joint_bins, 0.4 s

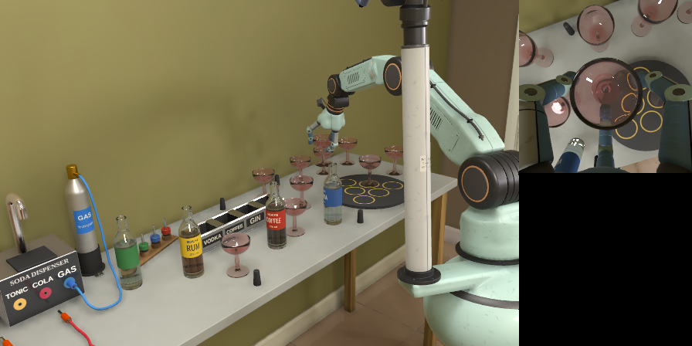R joints -11 48 54 1 45 116, 736 151 195, 42 11 -90, -22 -95 -22, 66, tips 0 -48 147, 41 24 146, -24 14 147. Torso joints 276. Base. Camera -996 697 776, 92 -16 -35, -19 -98 -6

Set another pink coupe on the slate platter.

146 161 88 128 133 132 92 128 128 128 128 128 128 128 128 128 128 128 128 128
